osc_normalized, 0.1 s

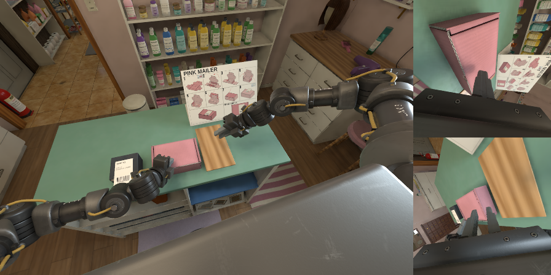R 509 -214 158, 30 62 -73, -24 -69 -68, 20. L 475 18 111, 66 -40 -63, 52 -35 78, 0. Base. Camera 120 -25 733, 55 -19 -81, -32 -95 0

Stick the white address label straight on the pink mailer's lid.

[0.000, 0.000, 0.000, 0.000, 0.000, 0.000, 0.64, -0.053, 0.107, 0.033, -0.037, -0.041, 0.013, 0.73, 0.000, 0.000, 0.000]
